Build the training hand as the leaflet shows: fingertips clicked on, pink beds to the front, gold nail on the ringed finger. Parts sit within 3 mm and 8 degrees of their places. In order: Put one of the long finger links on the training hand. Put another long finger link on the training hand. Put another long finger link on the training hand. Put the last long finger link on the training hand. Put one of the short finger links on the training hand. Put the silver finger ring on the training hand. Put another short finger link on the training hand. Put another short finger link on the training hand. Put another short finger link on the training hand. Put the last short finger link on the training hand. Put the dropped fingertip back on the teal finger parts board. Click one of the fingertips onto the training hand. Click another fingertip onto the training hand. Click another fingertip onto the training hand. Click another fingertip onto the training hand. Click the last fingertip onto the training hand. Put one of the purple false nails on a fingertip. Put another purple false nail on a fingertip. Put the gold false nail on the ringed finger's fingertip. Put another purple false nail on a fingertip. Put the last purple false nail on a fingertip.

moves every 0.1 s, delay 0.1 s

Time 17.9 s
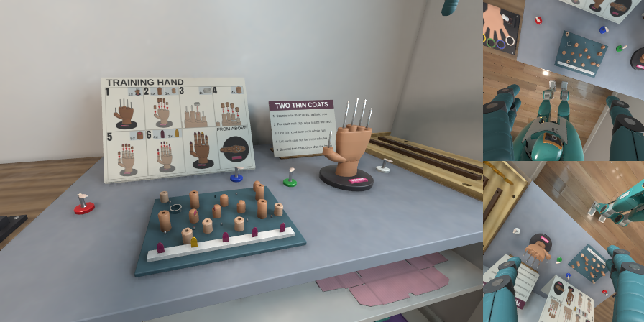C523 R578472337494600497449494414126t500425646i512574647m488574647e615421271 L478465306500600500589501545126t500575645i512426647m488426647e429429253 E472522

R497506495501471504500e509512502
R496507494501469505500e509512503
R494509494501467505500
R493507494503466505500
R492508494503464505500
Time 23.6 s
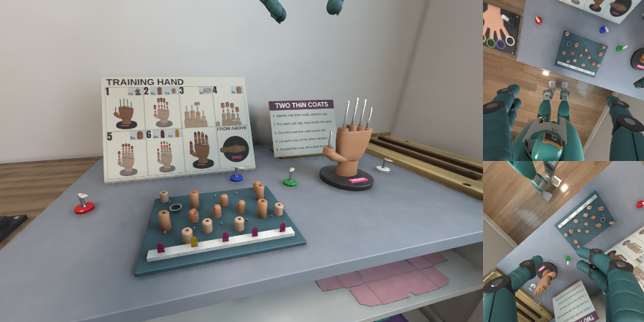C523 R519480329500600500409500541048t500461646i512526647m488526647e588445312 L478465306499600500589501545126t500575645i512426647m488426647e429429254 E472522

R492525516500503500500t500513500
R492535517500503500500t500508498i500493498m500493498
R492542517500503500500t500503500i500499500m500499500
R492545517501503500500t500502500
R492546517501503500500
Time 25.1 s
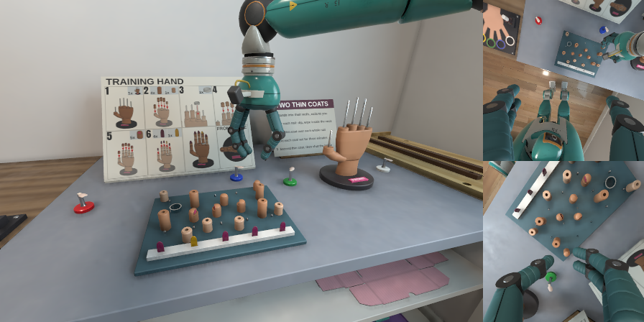C523 R508538352499600500415500553028t500477646i512522647m488522647e576471320 L478465306499600500589501545126t500575645i512426647m488426647e429429254 E472522

R500501500
hold
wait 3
R501500499t500503500i500497500m500497500
R502500498t500506498i500495498m500495498
R503501496t500503500i500497500m500497500
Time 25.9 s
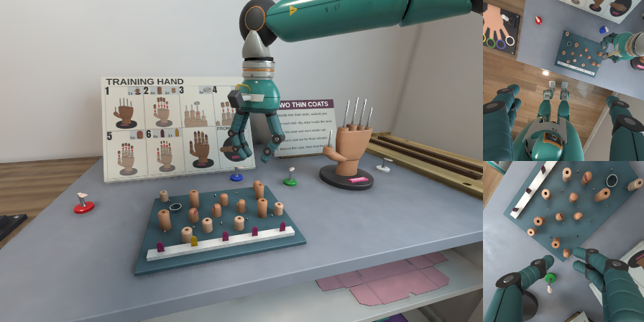C523 R509539352499600500415499553027t500477646i512522647m488522647e576471320 L478465306500600500589501545126t500575645i512426647m488426647e429429254 E472522

R505507495t500507498i500495499m500495499
R506514495t500499501i500500501m500500501
R505521495
R504524496
R502519497
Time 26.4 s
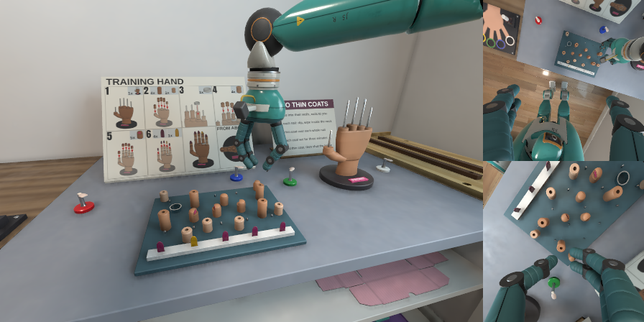C523 R511544350499600500415499553019t500482645i512518646m488518646e579473319 L478465306500600500589501545126t500575645i512426647m488426647e429429254 E472522

R501511499
hold
hold
R500500500
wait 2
R500504500
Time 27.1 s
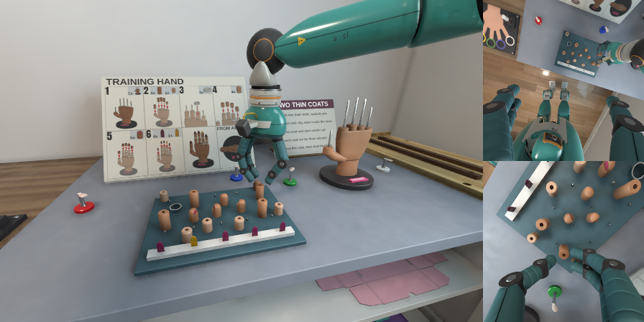C523 R512550349499600500415499553021t500480645i512518647m488518647e579476319 L478465306500600500589501545126t500575645i512426647m488426647e429429254 E472522

R500509500
R500511500
R500510500t500504500i500496500m500496500
R500507500t500505500i500495500m500495500
R501505500t500505500i500495500m500495500
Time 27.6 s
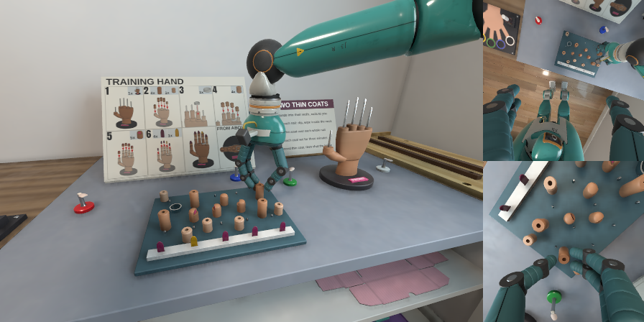C523 R512554349499600500415499553017t500482646i512517647m488517647e579478319 L478465306500600500589501545126t500575645i512426647m488426647e429429254 E472522

Rt500505500i500495500m500495500
R500501500t500501500i500499500m500495500
Rt500503499i500497499m500497499
Rt500508496i500494497m500495497
R500500500
R501498500500501500500i500495498
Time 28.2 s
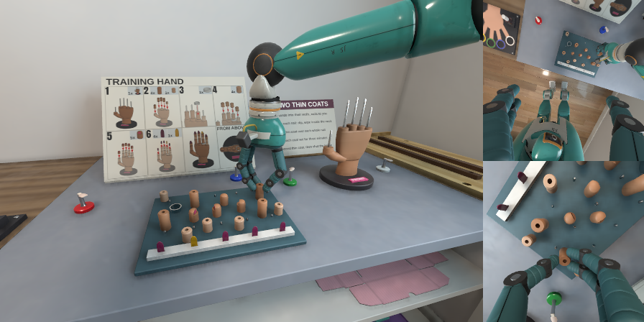C523 R512555349499600500415499553009t500486645i512512646m488513647e579479319 L478465306500600500589501545126t500575645i512426647m488426647e429429254 E472522

R502493501i500495498m500494498
R508484503500503500500t500507498m500493498
R515474507500506500500
R526464512501509500500t500508497i500494498
R534457515500512500500
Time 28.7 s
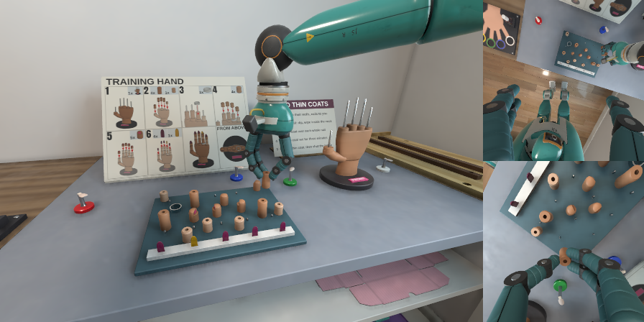C523 R517547351499600500419499559009t500486645i512512646m488513647e582475318 L478465306500600500589501545126t500575645i512426647m488426647e429429254 E472522

R539454518500515501500m500493497
R541455519500515501500m500492497e525473488
R542454519500515500500
R541454519501515500500t500509496i500494498
R541455519501516500500i500493498
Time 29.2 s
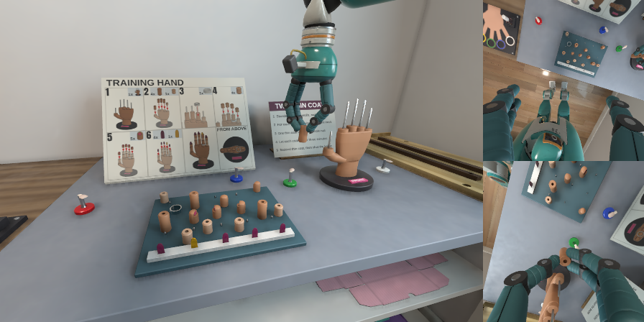C522 R537523363498600502437498578009t500487645i512512646m488513646e595463315 L477466308500600500589501546126t500575645i512426647m488426647e429429254 E472522

R541455520500516501500
R541455520500515501500
R541460519501515500500m500491497
R539470517501515500500t500510496
R536482516501513500500i500493497
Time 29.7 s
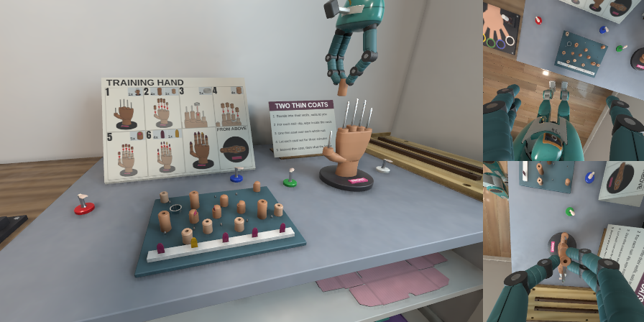C523 R560499371498600504463496593008t500487645i512512646m488513647e602454307 L478465306500600500589501545126t500575645i512426647m488426647e429429253 E472522

R527497513500510499500
R517507509500507499500
R508510505
R503506502
hold
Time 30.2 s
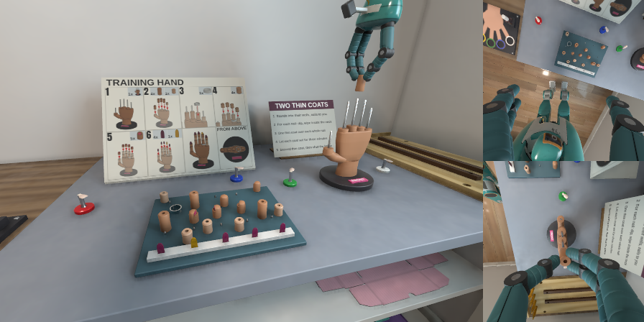C523 R571499376499600504476496597008t500487645i512512646m488513647e603453307 L478465306500600500589501545126t500575645i512426647m488426647e429429253 E472522

R500501499
hold
R500500500
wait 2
R498504500
R497507500500499499500
